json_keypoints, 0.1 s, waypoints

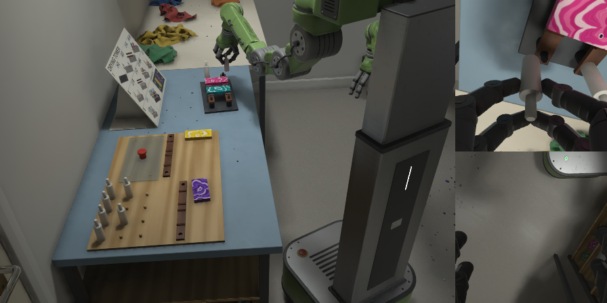R 338 -311 22, 0 0 -100, 0 100 0, 126, tips 18 -74 147, 18 74 147, -18 74 147, -18 -74 147. L 760 153 120, 40 -3 -91, 7 100 0, 16, tips 18 15 146, 18 -17 146, -18 -6 142, -18 6 142. Base. Camera -830 936 887, 73 -35 -58, -47 -88 -5
{"right": {"points": [337.8, -311.1, 142.2, 337.6, -384.0, 22.1, 337.6, -237.9, 22.3], "thumb": [18.4, -73.8, 146.7], "index": [18.4, 73.6, 146.7], "middle": [-18.4, 73.6, 146.7], "ring": [-18.4, -73.6, 146.7]}, "left": {"points": [711.3, 156.5, 229.8, 761.0, 170.7, 119.9, 758.3, 134.4, 120.1], "thumb": [18.1, 15.4, 146.0], "index": [18.4, -17.0, 145.7], "middle": [-18.4, -6.4, 142.0], "ring": [-18.4, 6.2, 142.1]}, "base": [0.0, 0.0, 0.000]}

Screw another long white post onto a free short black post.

{"right": {"points": [337.9, -310.9, 142.2, 337.8, -383.8, 22.1, 337.8, -237.7, 22.3]}, "left": {"points": [714.4, 161.0, 229.9, 763.2, 168.7, 120.0, 761.6, 146.9, 120.0], "thumb": [18.1, 4.6, 141.9], "index": [18.4, -1.8, 140.0], "middle": [-18.4, -2.2, 140.3], "ring": [-18.4, 1.9, 140.3]}, "base": [-0.1, -0.1, 0.000]}
